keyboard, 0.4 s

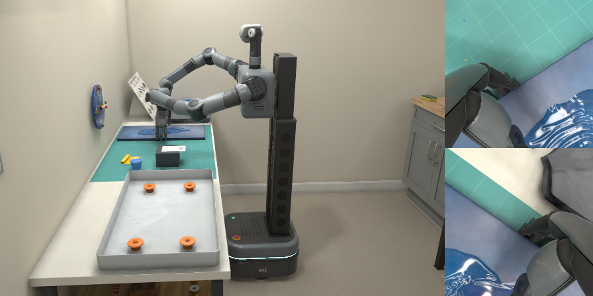R -370 709 2428, -4 79 -61, -4 61 79, 96, tips 16 -13 122, 30 112 121, 6 114 123, -18 112 119. L -365 710 2260, -11 79 60, -5 -61 79, 96, tips 17 13 122, 29 -110 122, 6 -113 123, -18 -112 119. Base. Camera 764, 0 34 94, 100 0 0

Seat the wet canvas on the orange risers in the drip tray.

R> r12 s1 x4 index -1 -3 1 middle 0 -6 1 ring 0 -4 1 L> r13 w1 x3 index 0 3 1 middle 0 5 0 ring 0 3 1
